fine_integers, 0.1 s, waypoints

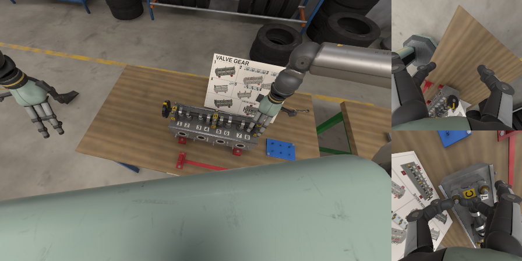R 428 -346 189, 0 0 -100, -79 61 1, 9, tips 0 -14 128, 23 78 145, 0 12 131, -23 86 142. L 490 452 315, 0 1 -100, 99 16 0, 83, tips 0 52 145, 23 -102 130, 0 -49 146, -23 -102 129. Base. Camera 116 -8 783, 44 -6 -90, -13 -99 0
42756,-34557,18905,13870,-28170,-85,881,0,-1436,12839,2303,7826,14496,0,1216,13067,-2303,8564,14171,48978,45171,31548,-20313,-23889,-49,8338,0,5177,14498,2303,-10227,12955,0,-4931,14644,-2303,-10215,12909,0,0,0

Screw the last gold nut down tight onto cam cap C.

42753,-34568,18907,10594,-29545,-89,1068,0,-1536,12839,2303,7974,14471,0,1316,13067,-2303,8864,13971,48983,45120,31550,-20204,-23964,-72,8394,0,5161,14502,2303,-10180,12978,0,-4892,14643,-2303,-10155,12996,6,5,3
